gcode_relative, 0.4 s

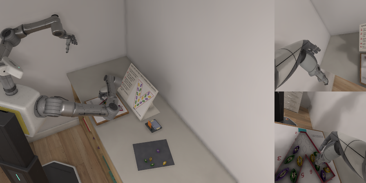R 615 -315 54, 1 -1 -100, -13 99 -1, 4, tips 17 37 123, 19 66 124, 7 47 75, -10 44 66. L 672 -54 493, 0 0 -100, -100 0 0, 104, tips 9 10 133, 25 -112 135, 6 -113 135, -11 -113 131. Base. Camera -747 -995 1547, 70 20 -68, 29 -96 1

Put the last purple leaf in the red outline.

T1 G91 G1 X-38.3 Y-62.8 Z4.3 A-1.6 B0.2 C-14.4 S18.9
T1 M100 (thumb) -1.8 -8.2 0.0
T1 M100 (index) -1.7 7.6 0.0
T1 M100 (middle) -1.0 -0.1 3.6
T1 M100 (ring) 0.0 -0.6 2.6
T2 G91 G1 X-0.1 Y-0.2 Z0.0
